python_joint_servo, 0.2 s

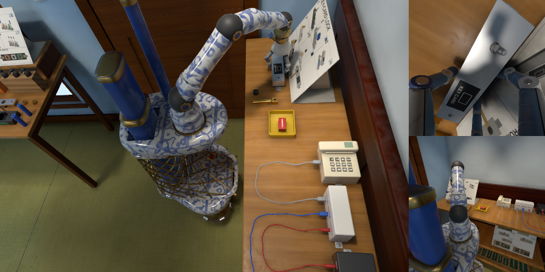R joints -28 42 15 82 -12 57 46, 486 330 39, 0 0 -100, 100 -1 0, 78, tips 0 -48 147, 38 24 147, -41 24 146. Torso joints 466. Base. Camera 362 -739 1097, -18 52 -84, 98 8 -16
arm.servo_j([-0.483, 0.726, 0.267, 1.439, -0.206, 1.001, 0.805])
arm.gripper.move(0.078)
arm.move_thumb(0.000, -0.048, 0.147)
arm.move_index(0.038, 0.024, 0.147)
arm.move_middle(-0.041, 0.024, 0.146)
torso.move(0.466)
base.move(0.000, 0.000, 0.000)

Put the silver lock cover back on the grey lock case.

arm.gripper.move(0.094)
arm.move_thumb(0.000, -0.056, 0.147)
arm.move_index(0.048, 0.028, 0.147)
arm.move_middle(-0.049, 0.028, 0.146)
